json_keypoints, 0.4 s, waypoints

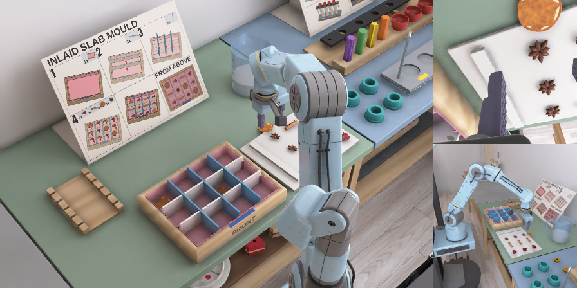R 502 -256 855, 0 0 -100, -8 -100 0, 55. Base. Camera -341 642 2014, 53 -46 -71, -65 -76 0
{"arm": {"points": [501.7, -255.6, 975.4, 505.4, -218.0, 855.4, 499.2, -293.2, 855.4]}, "base": [0.0, 0.0, 0.000]}

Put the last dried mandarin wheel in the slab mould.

{"arm": {"points": [531.4, -274.4, 935.4, 535.4, -237.1, 815.3, 528.8, -312.3, 815.5]}, "base": [0.0, -0.6, 0.000]}
